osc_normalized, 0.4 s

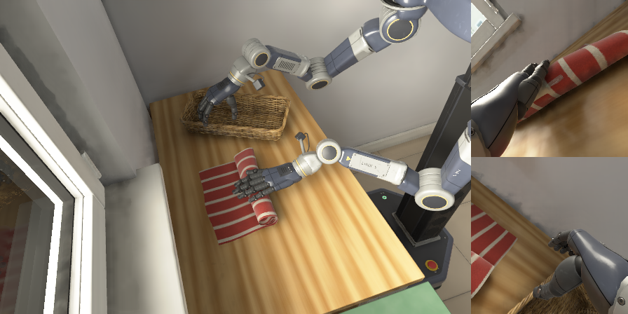R 642 -232 982, 17 1 -98, 98 9 17, 84, tips 15 -3 124, 21 96 125, 4 97 125, -13 97 122, -27 94 107. L 576 -1 846, 45 0 -89, -89 -1 -45, 28, tips 56 -105 73, 27 -143 97, 4 -153 102, -17 -145 98, -40 -123 85. Base. Camera 705 570 1685, -8 -66 -75, -96 25 -12

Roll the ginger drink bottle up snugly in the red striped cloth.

[0.000, 0.000, 0.000, 0.000, 0.000, 0.000, -0.75, 0.000, 0.000, 0.000, 0.000, 0.000, 0.000, 0.000, 0.000, 0.000, 0.000, 0.000, 0.000, 0.000, 0.000, 0.000, 0.471, 0.002, -0.003, 0.000, 0.000, 0.000, 0.36, -0.005, -0.003, 0.008, 0.000, -0.007, -0.002, 0.000, 0.000, 0.000, 0.000, 0.000, 0.000, 0.000, 0.000, 0.000, 0.000, 0.000, 0.000]
